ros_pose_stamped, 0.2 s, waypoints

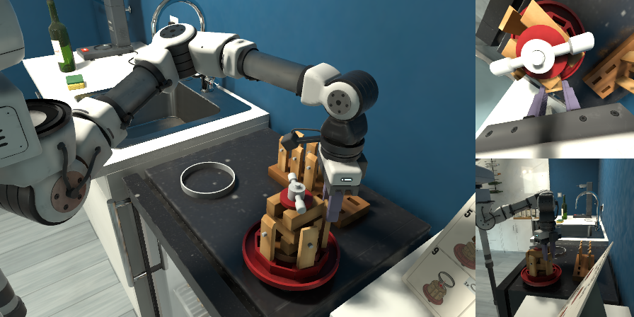R 638 -246 135, 0 0 -100, 68 74 0, 29. Base. Camera 175 -510 568, 56 63 -54, 75 -67 0
pose: {position: {x: 0.6383, y: -0.2461, z: 0.1350}, orientation: {x: 0.364, y: 0.931, z: 0.001, w: 0.001}}
gripper: {position: 0.0288}
base: {forward: 0.0000, left: 0.0000, turn_left: 0.000}

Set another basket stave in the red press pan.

pose: {position: {x: 0.6383, y: -0.2461, z: 0.1300}, orientation: {x: 0.364, y: 0.931, z: 0.001, w: 0.001}}
gripper: {position: 0.0178}
base: {forward: 0.0002, left: -0.0006, turn_left: 0.000}
